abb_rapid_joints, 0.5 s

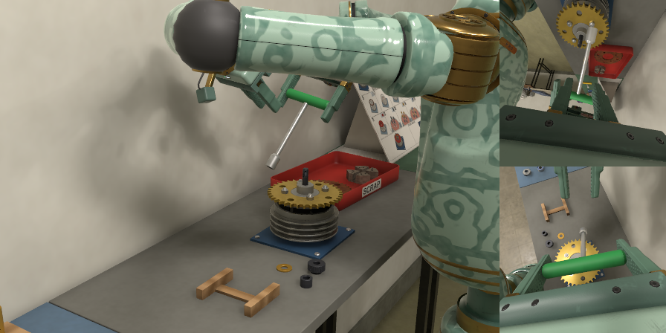R joints 81 39 -75 124 98 -73 22, 405 -11 1108, 18 61 -77, 98 -15 11, 104. L joints 104 44 -100 101 156 -72 134, 433 80 1131, -22 -67 -71, 95 -32 0, 32. Torso joints 388. Base. Camera -196 1081 1402, 53 -79 -32, -83 -56 0
T_ROB_R: MoveAbsJ [81.2,39.0,-74.8,124.3,97.9,-73.0,21.5], vmax, fine, tool0;
T_ROB_R: g_MoveTo 103.5;
T_ROB_L: MoveAbsJ [104.0,44.3,-100.4,100.5,155.5,-71.9,134.4], vmax, fine, tool0;
T_ROB_L: g_MoveTo 31.9;
Set_torso [388.5];
Set_base [0.0,0.0,0.0];

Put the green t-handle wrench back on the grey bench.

T_ROB_R: MoveAbsJ [76.6,41.8,-72.8,126.5,92.7,-66.3,29.0], vmax, fine, tool0;
T_ROB_R: g_MoveTo 93.5;
T_ROB_L: MoveAbsJ [100.7,42.0,-100.3,102.0,150.7,-66.5,135.1], vmax, fine, tool0;
